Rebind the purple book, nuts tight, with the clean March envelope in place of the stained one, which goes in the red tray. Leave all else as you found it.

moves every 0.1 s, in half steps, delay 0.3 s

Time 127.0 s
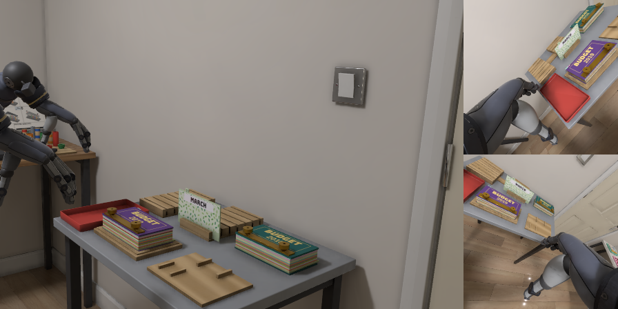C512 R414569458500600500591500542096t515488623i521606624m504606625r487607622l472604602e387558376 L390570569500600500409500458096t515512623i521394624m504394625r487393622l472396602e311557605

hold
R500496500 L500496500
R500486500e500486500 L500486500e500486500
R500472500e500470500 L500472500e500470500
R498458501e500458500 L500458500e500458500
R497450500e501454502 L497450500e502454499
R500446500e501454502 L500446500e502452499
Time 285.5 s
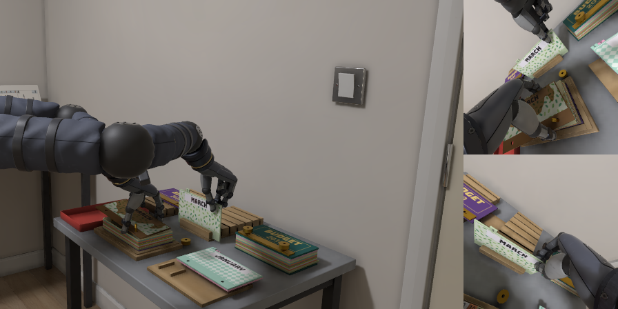C512 R495597541500600504575497566000t514541624i522553625m505554625r490543556l478542551e459542444 L450606531490599511438503422091t515506624i524400625m507399626r490460560l479461554e395552573

L496480501490500488500t501481502r499499498l500499499e491492523
L498478501490500488500e491488523
L498476501491500489500
L498478501492500491500
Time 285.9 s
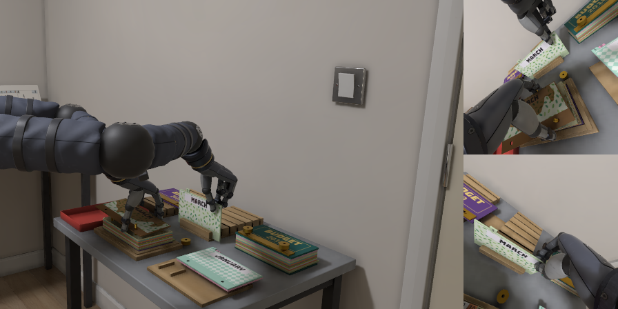C512 R495597541500600504575497566000t514541624i522553625m505554625r490543556l478542551e459542444 L450604531495600507438503422091t514506624i524400625m507399626r490459557l479460552e393551577

L498486501
hold
hold
hold
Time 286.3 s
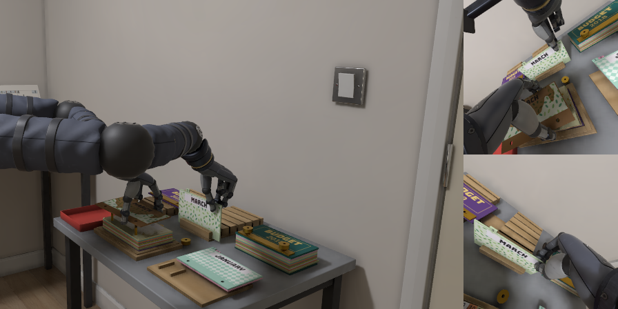C512 R495597541500600504575497566000t514541624i522553625m505554625r490543556l478542551e459542444 L450599531503600501438503421091t514506624i524400625m507399626r490458556l478459551e392550580

L492486506498510501500
L482476512500522503500
L466482525499540506500
L452494537498556507500
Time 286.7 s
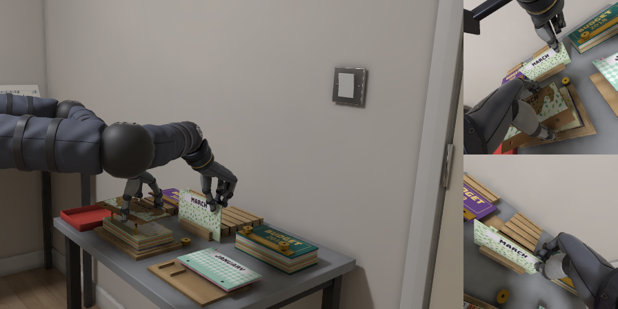C512 R495597541500600505575497566000t514541624i522553625m505554625r490543556l478542551e459542444 L450598531503600500436502423091t514506624i524400625m507399626r490458556l478459551e391549582

R498496501t501520492 L446502545496564508500e424490594
R498490501 L443504547498566510500e415486591
R500480500 L441502548498566510500e405486586
R500472497 L441500551498566510500
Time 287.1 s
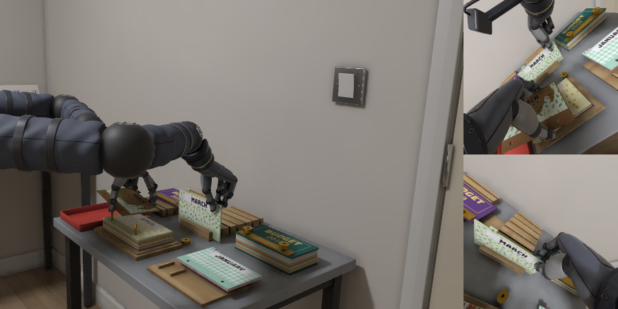C512 R495597541500600505575497566000t514541624i522553625m505554625r490543556l478542551e459542444 L442596537499600499415499447091t514506624i524400625m507399626r490458556l478459551e384547592

R500468500 L442500553498566510500
R498466501 L442502556498568510500
R494468499497500503500 L442502558496568508500
R486468499495500507500 L443500560496566508500
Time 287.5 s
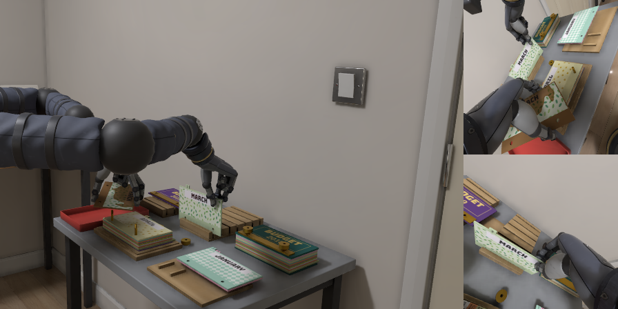C512 R495591541501600504575497566000t514541624i522553625m505554625r490543556l478542551e459539443 L428597549490600501400490499091t514506624i524400625m507399626r490458556l478459551e359544614

R472468500489500512500 L446500563499566508500
R460468499484500518500 L447504565499566508500
R453466500481500521500 L456526557498556507500t502481502m499508501r500499499l500499499
R450466500479502522500 L466548544498544507500
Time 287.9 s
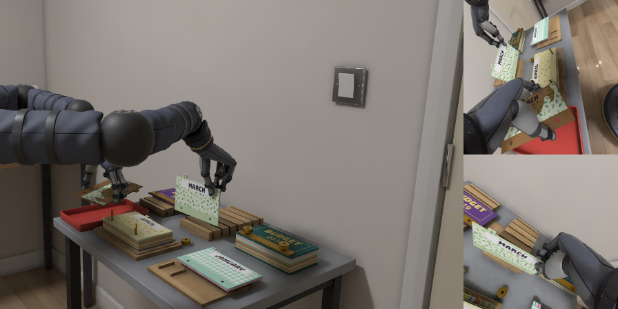C512 R493585541497600502575501566000t514541624i522553625m505554625r490543556l478542551e459537444 L417597560486599504410486541091t514506624i524400625m507399626r490458556l478459551e343544621

R450466500479500522500 L481564524499526506500e490520500
R453470497479500522500 L494568508r500499500e503520497
R459474497482500520500 L500556500
R467480498486500514500 L499538498502500499500t500486502i499509501m500506500
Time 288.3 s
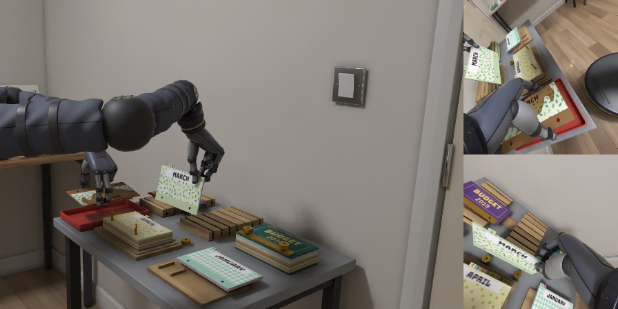C512 R480577540480597486573524564000t514541624i522553625m505554625r490543556l478542551e458530451 L408606572483598508433482572091t515506624i524400625m506399626r490457555l478458550e332547623

R482488500491500508500e495482512 L500518500t500495501i500503501m500502500
Re498490507 Lt500501500i500499500m500499500r500501500
Lt500501500i500497500m500497501
R503502500 Lt500502500i500496500m500495501
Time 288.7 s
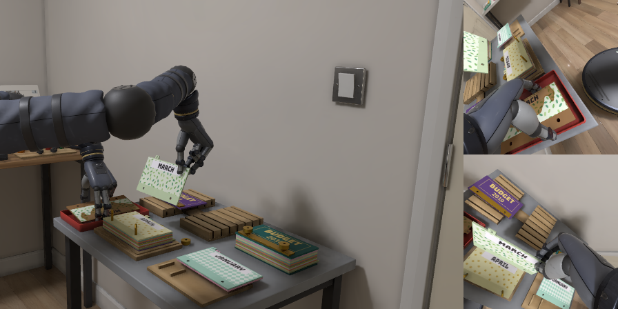C512 R473573539470593477570538561000t514541624i522553625m505554625r490543556l478542551e458528456 L408614572484598509433483572091t515506624i524400625m506400625r490457556l478458550e332550623

Lt500502500i500496499
hold
Lm499493501
Lm499492500
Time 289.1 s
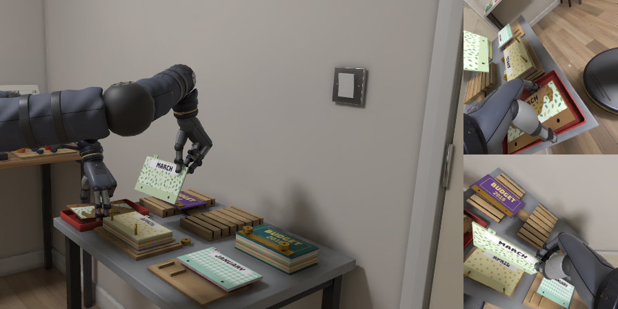C512 R473573539470592476570539560000t514541624i522553625m505554625r490543556l478542551e457527457 L408614572485598508433483572096t515510624i524395625m507400626r490458556l478458550e332550623

hold
Lm499491500
Lm499490499
Lm499489499
Lm499489499
Lm499490499
R503502500
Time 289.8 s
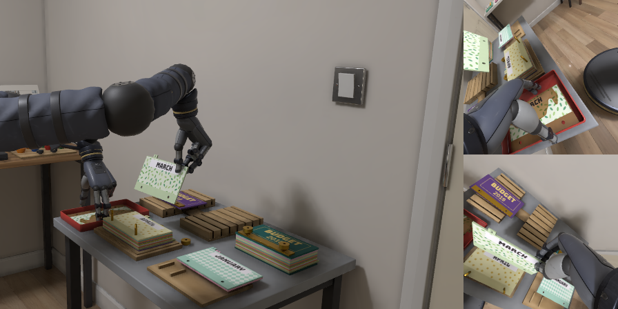C512 R473573539470592476570539560000t514541624i522553625m505554625r490543556l478542551e457527457 L408613572485599508433484572096t515511623i524394624m506399626r490458556l478458550e331550623

R504502502 Lm499491499
Rt503520491i499489495 Lm499492500
hold
Lm500495500
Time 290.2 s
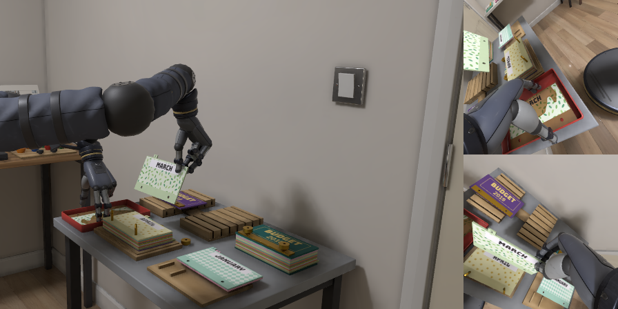C512 R473573539470592476570539560000t514541624i522553625m505554625r490543556l478542551e457527457 L408613572485599508433484572096t515511623i524394624m506394626r490458556l478458550e331550623

Lm500497500
Lm500499500
Lm500500501
L497498500t500502499i500499500m500501500r500501502l500501501
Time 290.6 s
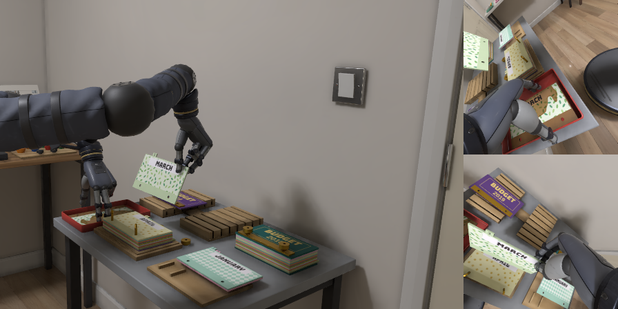C512 R473573539470592476570539560000t514541624i524552625m506554625r490543556l478542551e457527457 L408613572485599508433484572096t515511623i524394624m505390626r490458556l478458550e331550623

L497470500m501501500r500502506l501502505
L503436497503498500500t500501500m501502500r500501505l500502504
L511410488501488489500i500501500m501503500l501502505
L520410473500476474500r500500502l500500503
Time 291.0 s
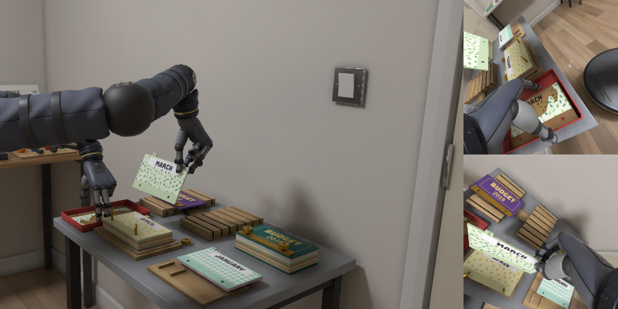C512 R473573539470592476570539560000t514541624i524552625m506554625r490543556l478542551e457527457 L408613572484598508433483572096t515512623i524393624m505390626r490459557l478459551e331550623

L531434462500462459500r500500502l500500503
L540458454498454450500r500500502l501500502
L540470451496456449500r500500502l501500502
L537474451496458451500r500500502
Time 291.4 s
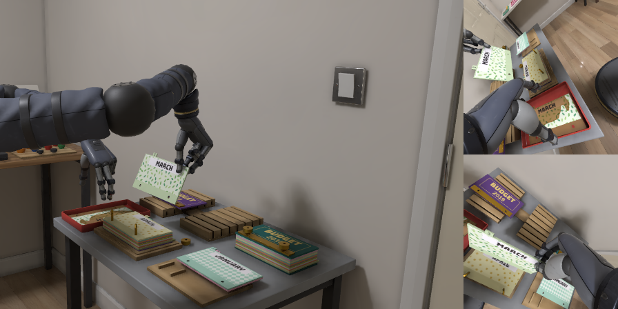C512 R473573539470592476570539560000t514541624i524552625m506554625r490543556l478542551e457527457 L413594567501600508420496559096t515512623i524394624m506393626r490459562l478460557e328544624

L537476451498458450500r500500502l500500501
L540474451499456449500
L545474450498452447500r500500501e596588457
L549472446497450443500e615600431
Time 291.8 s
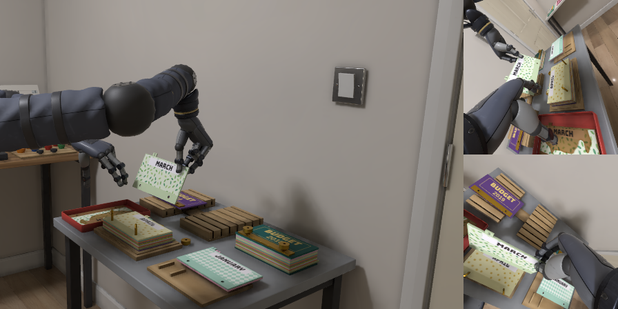C512 R473573540470592476570539560000t514541624i524552625m506554625r490543556l478542551e457527457 L422588557534593511410529532096t515512623i524394624m506393626r490459565l479460559e333552622

L549472444498448442500e624600408
L549472444498446442500e622590387
Rt504520491 L551474442498448442500e608584370
L553476441498448442500e576594354
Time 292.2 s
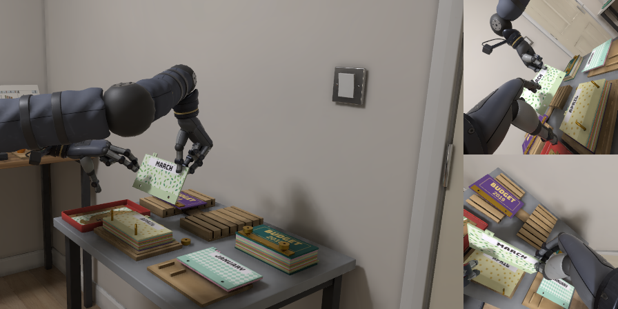C512 R473573540470592476570539560000t514541624i524552625m506554625r490543556l478542551e457527457 L433581546562574527423564500096t515512623i524394624m506393626r490459566l478461559e355572609

L555488460499456452500e538590367
L558504488500466466500e506568404
L557518515502480480500e488546445
L548524530e486524483
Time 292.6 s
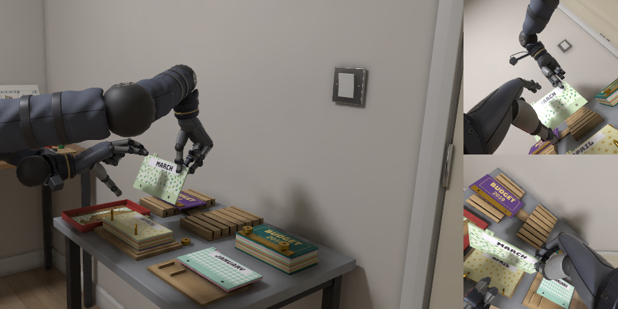C512 R473573539470592476570539560000t515541624i525552625m506554625r490543556l478542551e457527457 L443575536573550547455587477096t515512623i524394624m506393626r490459566l478461559e370586587

L530522527
L513510513
hold
hold
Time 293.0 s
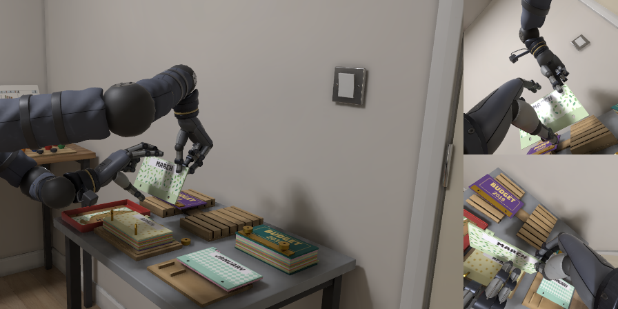C512 R473573539470592476570539560000t515541624i525552625m506554625r490543556l478542551e457527457 L454578540572541557470591473096t515512623i524394624m506393626r490459566l478461559e370596574

L503500500500498500500
L515502506501488504500
L525502511500478510500
Ri496489495 L523504509502482509500
